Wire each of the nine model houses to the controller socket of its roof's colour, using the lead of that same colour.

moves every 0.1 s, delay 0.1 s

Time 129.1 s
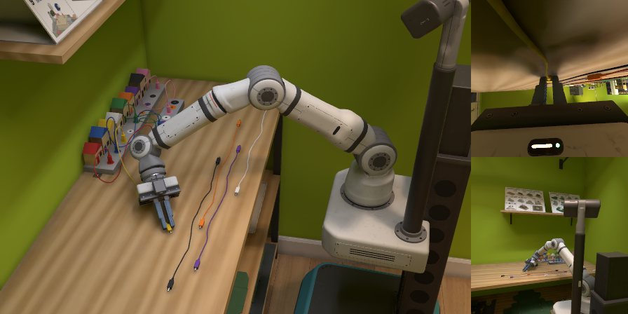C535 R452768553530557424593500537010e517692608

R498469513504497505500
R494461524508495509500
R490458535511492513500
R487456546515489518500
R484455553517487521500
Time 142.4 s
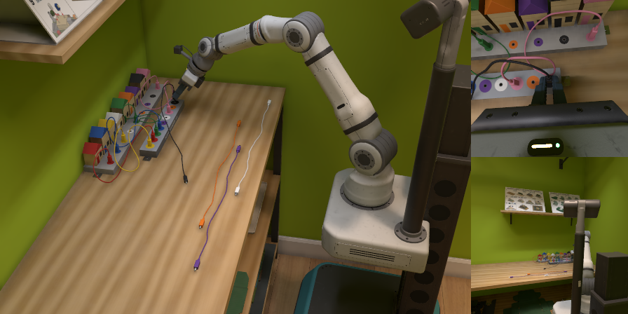C535 R444758714443582511520500598010e546673656

R500506500
R500508500
R500511500
R500514500
R500516500
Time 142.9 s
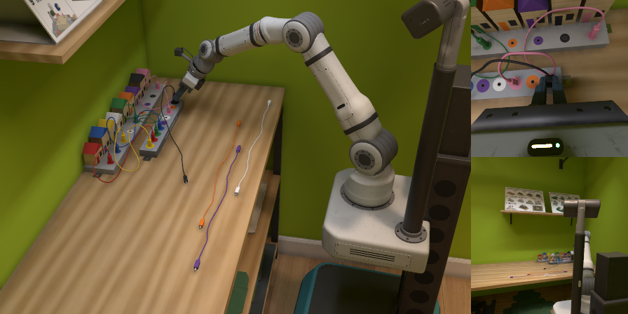C535 R444760713442581512520500598010e546673656

R500519500
R500519500
R500516500
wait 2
R500510500
R500505500
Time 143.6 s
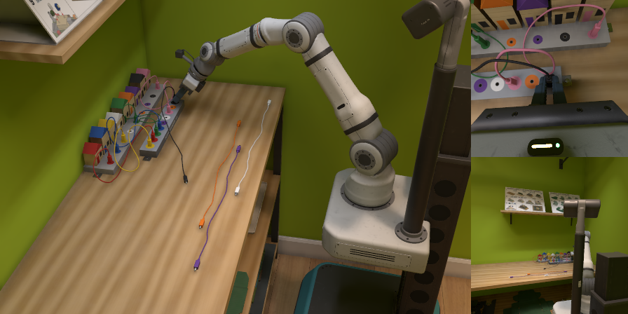C535 R444761714441580512520500598010e546674657

R501502500
R501499500
R501498500
hold
hold
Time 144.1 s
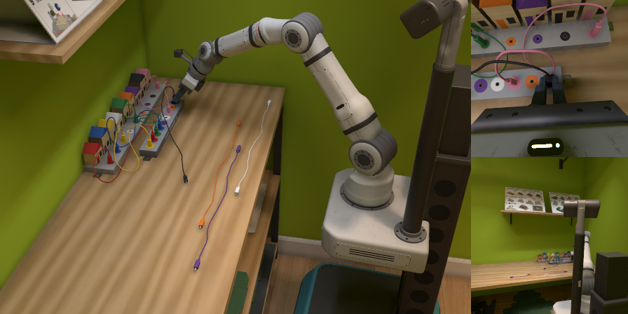C535 R444761714443582511520501598010e546674657

R501499500500500500512
R501500500
hold
R502499500
R503496499
R507491499
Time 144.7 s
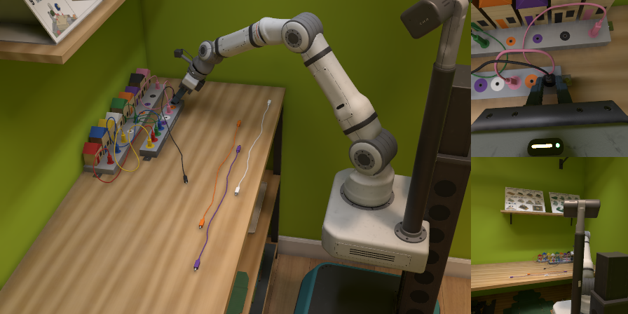C535 R444761714443582511520500598022e546674657

R514480497
R523467496
R531455493498501498500
R536450490495504495503
R534455481490508489500
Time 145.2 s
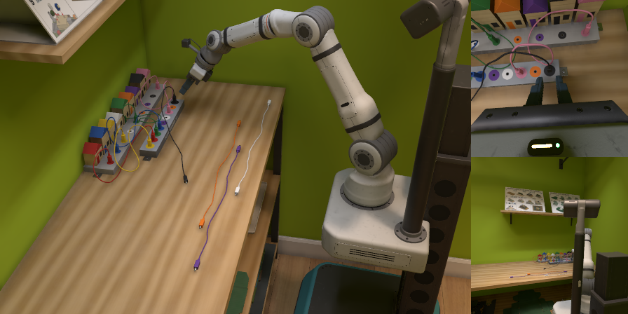C535 R452749712444582511520501598022e554666652

R529466469485511484500
R517482453481515479500
R507495439478517476500
R500504428477518475500
R496508423476518474500
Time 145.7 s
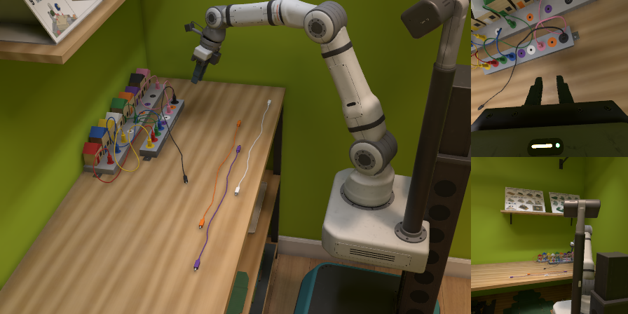C535 R464734694469595496542518589025e558661644

R495508419475519474500
R493508416474519474500
R493506417475519474500
R493506419475518474500
R493510423475518475500
